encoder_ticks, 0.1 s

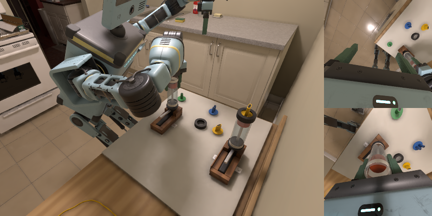R joints 134 32 -83 118 -72 97 -34, 400 -98 203, -1 0 -100, 84 54 0, 51. L joints 151 30 -85 77 -67 115 -126, 516 189 379, 0 0 -100, 0 -100 0, 110. Torso joints 359. Base. Camera 516 -781 657, -18 74 -64, 98 21 -4
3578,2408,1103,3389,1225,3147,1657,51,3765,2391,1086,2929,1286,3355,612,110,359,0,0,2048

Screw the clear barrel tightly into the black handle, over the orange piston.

3612,2408,1064,3390,1240,3119,1969,42,3764,2392,1086,2930,1285,3354,612,110,360,0,0,2048
